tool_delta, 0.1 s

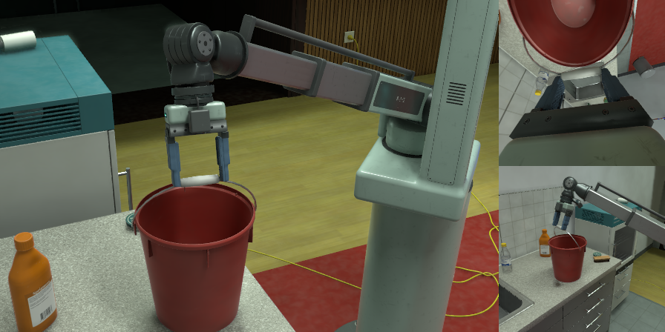R -72 533 955, 9 94 -32, 96 0 27, 71. Camera 863, 1 47 88, 100 -2 0

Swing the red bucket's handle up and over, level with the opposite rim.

R524500482500475500498
